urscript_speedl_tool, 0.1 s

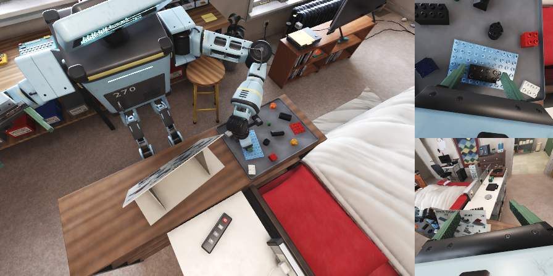R -428 406 206, 75 34 -56, -59 -2 -81, 110. L 212 859 450, 40 91 9, 21 0 -98, 79. Base. Camera 896, 1 87 48, 100 -1 0

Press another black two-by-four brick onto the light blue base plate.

speedl(in_tool([0.000, 0.000, 0.000, 0.00, 0.00, 0.00]), a=5) # right
rq_move(0) # right
speedl(in_tool([0.155, -0.046, -0.063, 0.19, 0.01, -0.39]), a=5) # left
rq_move(71) # left
set_base([0.000, 0.000, 0.00])
